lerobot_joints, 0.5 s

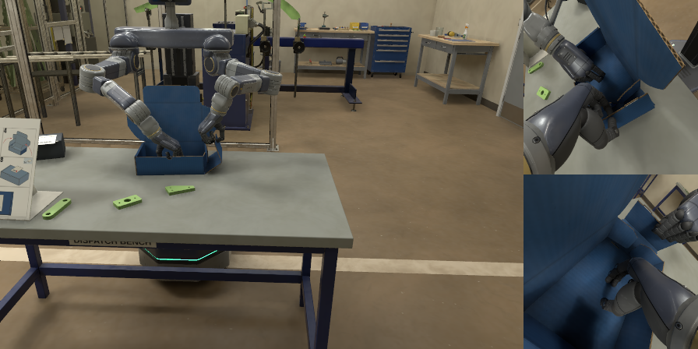R joints 3 84 -105 49 127 -65 -70, 506 62 19, -5 -11 -99, -28 96 -9, 31, tips 15 24 125, 24 70 125, 7 69 124, -10 40 66, -21 39 59. L joints 48 81 -83 76 100 -89 -55, 485 240 94, -13 27 -95, -8 96 29, 0, tips 17 -33 107, 20 -47 107, 7 -44 66, -10 -41 59, -21 -40 53. Torso joints 500. Base. Camera 1939 433 601, -92 -1 -40, -2 100 2
{"right_j1.pos": 2.7, "right_j2.pos": 83.9, "right_j3.pos": -104.6, "right_j4.pos": 49.1, "right_j5.pos": 127.3, "right_j6.pos": -64.8, "right_j7.pos": -69.6, "right_grip.pos": 32, "right_thumb_x.pos": 15.0, "right_thumb_y.pos": 23.7, "right_thumb_z.pos": 124.7, "right_index_x.pos": 23.7, "right_index_y.pos": 70.3, "right_index_z.pos": 125.3, "right_middle_x.pos": 6.5, "right_middle_y.pos": 69.1, "right_middle_z.pos": 124.5, "right_ring_x.pos": -9.6, "right_ring_y.pos": 40.4, "right_ring_z.pos": 66.1, "right_little_x.pos": -20.9, "right_little_y.pos": 38.6, "right_little_z.pos": 59.4, "left_j1.pos": 48.4, "left_j2.pos": 81.3, "left_j3.pos": -82.7, "left_j4.pos": 76.2, "left_j5.pos": 100.0, "left_j6.pos": -88.6, "left_j7.pos": -55.2, "left_grip.pos": 0, "left_thumb_x.pos": 17.4, "left_thumb_y.pos": -32.5, "left_thumb_z.pos": 107.1, "left_index_x.pos": 20.0, "left_index_y.pos": -46.6, "left_index_z.pos": 106.7, "left_middle_x.pos": 6.7, "left_middle_y.pos": -43.8, "left_middle_z.pos": 65.7, "left_ring_x.pos": -10.0, "left_ring_y.pos": -41.4, "left_ring_z.pos": 58.6, "left_little_x.pos": -21.3, "left_little_y.pos": -39.9, "left_little_z.pos": 53.2, "t1.pos": 499.9, "forward.pos": 0.0, "left.pos": 0.0, "turn_left.pos": 0.0}

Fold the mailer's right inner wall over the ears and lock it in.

{"right_j1.pos": 1.4, "right_j2.pos": 82.8, "right_j3.pos": -105.8, "right_j4.pos": 47.3, "right_j5.pos": 126.5, "right_j6.pos": -65.0, "right_j7.pos": -69.8, "right_grip.pos": 46, "right_thumb_x.pos": 15.0, "right_thumb_y.pos": 23.3, "right_thumb_z.pos": 123.9, "right_index_x.pos": 23.3, "right_index_y.pos": 69.4, "right_index_z.pos": 125.4, "right_middle_x.pos": 7.2, "right_middle_y.pos": 94.4, "right_middle_z.pos": 129.6, "right_ring_x.pos": -9.7, "right_ring_y.pos": 40.6, "right_ring_z.pos": 66.6, "right_little_x.pos": -20.6, "right_little_y.pos": 38.6, "right_little_z.pos": 59.4, "left_j1.pos": 41.6, "left_j2.pos": 84.9, "left_j3.pos": -82.3, "left_j4.pos": 75.8, "left_j5.pos": 98.7, "left_j6.pos": -90.9, "left_j7.pos": -48.2, "left_grip.pos": 0, "left_thumb_x.pos": 18.1, "left_thumb_y.pos": -38.4, "left_thumb_z.pos": 102.7, "left_index_x.pos": 22.0, "left_index_y.pos": -37.7, "left_index_z.pos": 99.4, "left_middle_x.pos": 6.7, "left_middle_y.pos": -44.8, "left_middle_z.pos": 63.3, "left_ring_x.pos": -10.0, "left_ring_y.pos": -42.8, "left_ring_z.pos": 56.0, "left_little_x.pos": -21.7, "left_little_y.pos": -41.8, "left_little_z.pos": 50.8, "t1.pos": 498.8, "forward.pos": 0.0, "left.pos": -0.1, "turn_left.pos": 0.0}
